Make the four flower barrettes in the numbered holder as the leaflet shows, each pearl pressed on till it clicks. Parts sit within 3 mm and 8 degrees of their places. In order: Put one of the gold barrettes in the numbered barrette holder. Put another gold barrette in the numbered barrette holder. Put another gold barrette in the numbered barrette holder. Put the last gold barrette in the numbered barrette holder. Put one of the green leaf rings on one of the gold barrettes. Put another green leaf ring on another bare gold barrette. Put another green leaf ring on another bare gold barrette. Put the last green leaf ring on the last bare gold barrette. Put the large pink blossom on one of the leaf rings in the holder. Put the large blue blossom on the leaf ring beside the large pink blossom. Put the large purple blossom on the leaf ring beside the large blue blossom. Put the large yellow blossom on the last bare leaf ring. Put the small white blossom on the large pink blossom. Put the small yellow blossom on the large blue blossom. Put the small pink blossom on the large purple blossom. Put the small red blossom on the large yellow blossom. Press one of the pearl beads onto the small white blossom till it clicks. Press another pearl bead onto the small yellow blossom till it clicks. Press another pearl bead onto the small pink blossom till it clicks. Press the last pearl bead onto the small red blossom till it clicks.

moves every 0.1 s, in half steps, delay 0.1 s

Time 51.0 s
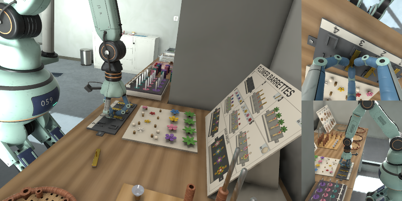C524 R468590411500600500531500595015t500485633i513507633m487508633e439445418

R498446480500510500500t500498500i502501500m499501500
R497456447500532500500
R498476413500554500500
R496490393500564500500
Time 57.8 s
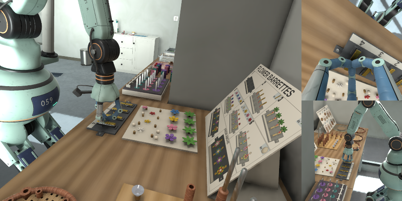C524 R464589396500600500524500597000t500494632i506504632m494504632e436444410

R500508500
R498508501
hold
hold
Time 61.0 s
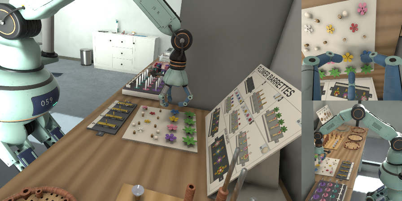C524 R529578419499600500579501562049t500468633i528516633m472516633e456464424

R591520532501530498500
R560524520501518498500
R532524509
R513516502
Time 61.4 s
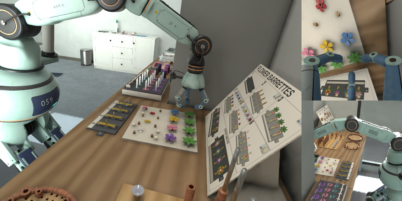C524 R546582425499600500588501547049t500468633i528516633m472516633e465484428

R504508501
hold
hold
hold
hold
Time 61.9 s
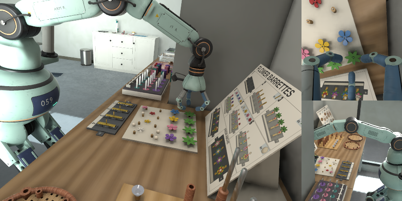C524 R547584425500600500588500547049t500468633i528516633m472516633e466488428

hold
R499508498
R499518498500502500500
R499526498
R500530500
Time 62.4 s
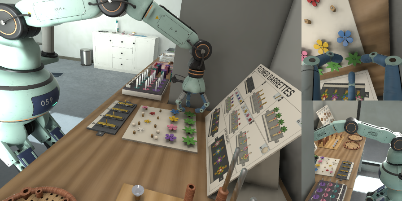C524 R546586425500600500589500546049t500468633i528516633m472516633e467488428

R502526499
R500520500
R500512500
R500504500
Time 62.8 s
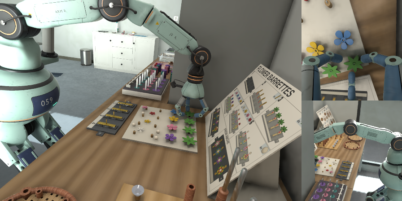C524 R546592425500600500589500546049t500468633i528516633m472516633e468492428

hold
Rt500505500i496498500m505497500
hold
Rt500504499i495497500
Rt500507499i495497500m505497500
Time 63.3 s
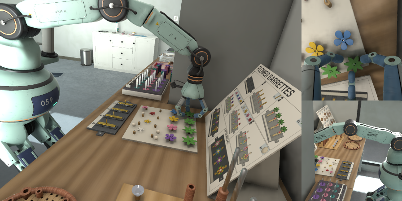C524 R547592425500600500589500546042t500471633i525515633m475515633e468492428

Ri495497500m505497500
Rt500505500i495497500
Rt500503500i499500499m501500499
Rt500502500
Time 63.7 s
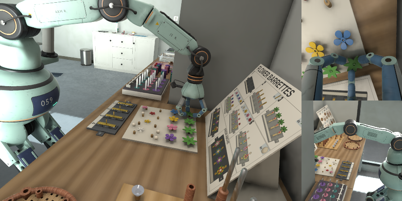C524 R547591425500600500589500546033t500478632i522512634m478512634e468492428

Rt500502500
Rt500503500
Rt500503500
Rt500503500
Rt500503500
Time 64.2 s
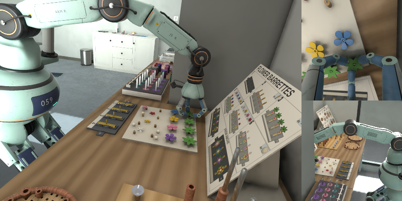C524 R547592425500600500589500546031t500482633i523513633m478513633e468492428

hold
Rt500499499i497499499m503499499
Rt500501498i493496497m507496497
Rt500504496i490494494m510494494
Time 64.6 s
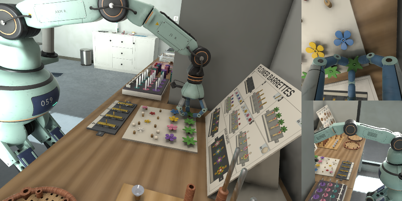C524 R547592425500600500589500546030t500483632i523513633m478513633e468492428

Rt500502498i493497496m507497496
Rt500501500i494499498m505499498
hold
hold
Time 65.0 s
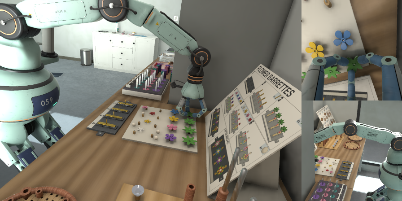C524 R547592425500600500589500546029t500483632i522511633m478511632e468492428

R500490500
R498476501
R492458502
R479448506500498500500
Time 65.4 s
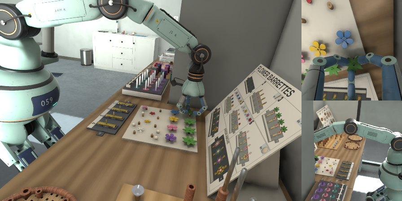C524 R546588425500600500589500546029t500483632i522511633m478511632e467490428

R449454513500492500500
R420470519500486500500
R400484523500484500500
R389490526501482502500
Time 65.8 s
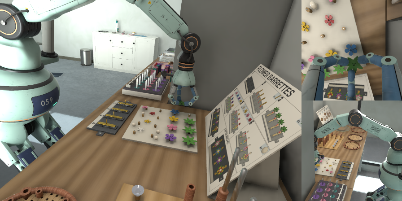C524 R533580428501600500585499552029t500483632i522511633m478511632e461473429

R387494527501482502500
R385496527499482502500
R385500527499482502500
R386504529501480502500
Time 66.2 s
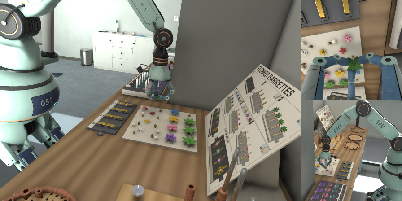C524 R509579434501600499577499563029t500483632i522511633m478511632e450454431

R386508529501480502500
R389510526501482502500
R402514522501484504500i493499497m506499497
R422518518501486504500
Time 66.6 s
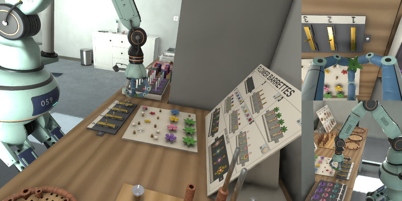C524 R484580439501600500568499574029t500483632i522511633m478511633e440444434

R449520513501492502500
R473520508
R488514503
R498508501
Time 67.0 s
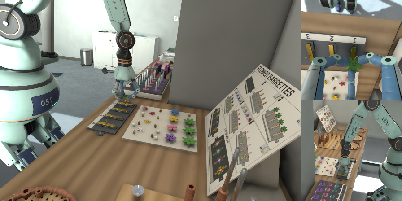C524 R475584442500600500564500577029t500483632i522511633m478512632e439442435

hold
hold
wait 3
R499504498
R499508496
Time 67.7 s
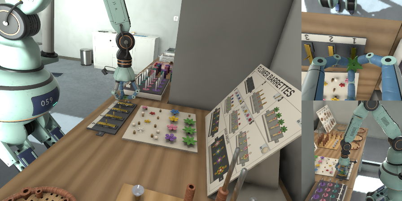C524 R475585442500600500564500577029t500483632i522511633m478512632e439443435

R503508495
R506508498
R504506501
R500506500
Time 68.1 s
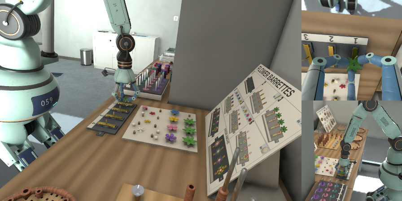C524 R475587441500600500564500577029t500483632i522511633m478512632e441444435

hold
hold
hold
R500508500
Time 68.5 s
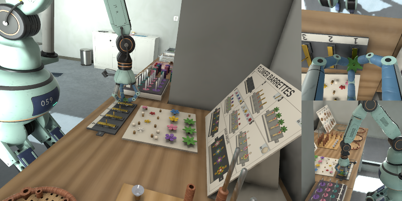C524 R475588441500600500564500577029t500483632i522511633m478512632e441445435

R500514500
R500518500
R500516500
R500510500
